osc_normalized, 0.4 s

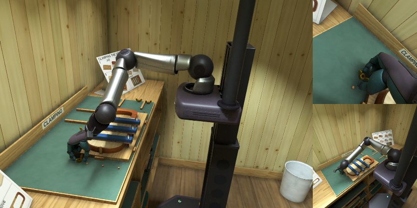R 520 308 32, 0 0 -100, 100 3 0, 17, tips 15 25 124, 15 69 126, 7 44 74, -10 40 66, -21 39 60. Base. Camera 125 1067 647, 11 -91 -41, -99 -14 5

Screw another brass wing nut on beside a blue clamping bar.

[0.000, 0.000, 0.000, 0.000, 0.000, 0.000, 0.83, 0.001, 0.041, 0.002, 0.002, -0.044, 0.000, 0.000, 0.000, 0.000, 0.000, 0.000, 0.000, 0.000, 0.000, 0.000, 0.000, 0.000, 0.000]
